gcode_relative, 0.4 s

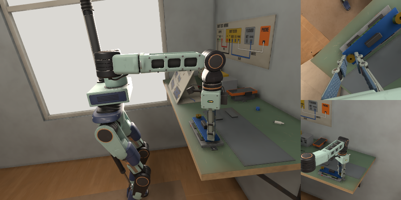R 439 -402 55, 0 0 -100, 44 90 1, 26. Base. Camera 231 -957 436, -2 93 -36, 99 -3 -12

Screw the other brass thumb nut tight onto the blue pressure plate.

G91 G1 X0.4 Y-0.3 Z0.0 A0.0 B0.0 C-25.9 S21.2
